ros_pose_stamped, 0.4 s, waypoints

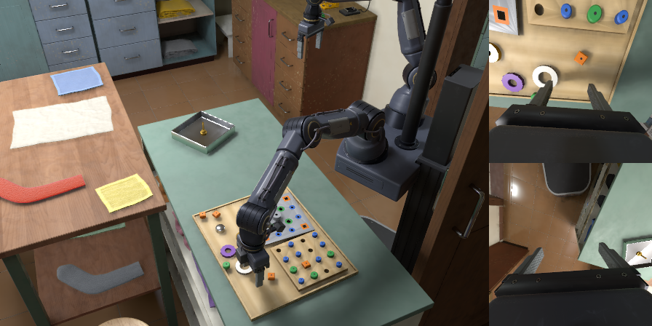R 445 -1 309, 0 0 -100, 0 100 0, 110. L 20 816 54, 0 -1 -100, -93 36 0, 69. Base. Camera -536 1451 1157, 52 -57 -64, -74 -67 -1
right_pose: {position: {x: 0.4452, y: -0.0008, z: 0.3090}, orientation: {x: 0.000, y: -1.000, z: 0.001, w: 0.001}}
right_gripper: {position: 0.1100}
left_pose: {position: {x: 0.0203, y: 0.8157, z: 0.0536}, orientation: {x: 0.565, y: -0.825, z: 0.002, w: 0.001}}
left_gripper: {position: 0.0690}
base: {forward: 0.0000, left: 0.0000, turn_left: 0.000}

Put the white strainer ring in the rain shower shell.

right_pose: {position: {x: 0.4458, y: -0.0011, z: 0.3088}, orientation: {x: 0.000, y: -1.000, z: 0.000, w: 0.001}}
left_pose: {position: {x: 0.0727, y: 0.7919, z: 0.0545}, orientation: {x: 0.565, y: -0.825, z: 0.003, w: 0.002}}
